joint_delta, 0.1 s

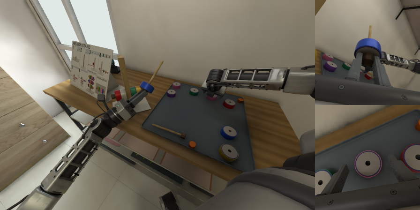R joints 99 76 -118 98 -133 72 97, 464 -541 41, 30 -57 -77, -88 -48 1, 84. L joints 32 13 -48 89 -37 27 -79, 471 -116 160, 26 -90 35, -91 -11 39, 22. Torso joints 336. Base. Head -23 42. Camera 117 -33 416, 69 -29 -67, -39 -92 0

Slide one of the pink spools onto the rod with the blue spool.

R512487457485498472520500 L501500500501500499501478 B500500500
